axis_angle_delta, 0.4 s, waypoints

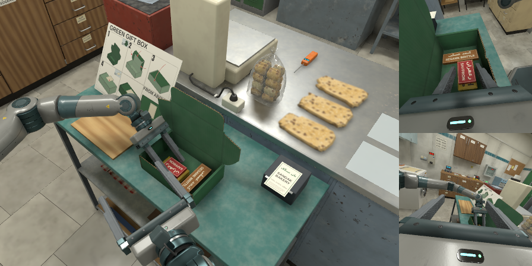R 452 -151 345, 27 95 -13, 96 -25 14, 128. L 700 -17 45, -1 -77 -64, -100 1 0, 62. Base. Camera 254 -506 933, 52 43 -74, 65 -76 0

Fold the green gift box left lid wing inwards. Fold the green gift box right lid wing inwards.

right position: 2.3 -0.7 -1.2; rotation: -0.94 0.32 0.11 4.7; gripper: 12.1
left position: -0.3 0.0 1.8; rotation: 0.60 0.08 -0.80 0.1
base: 0.0 0.0 0.0
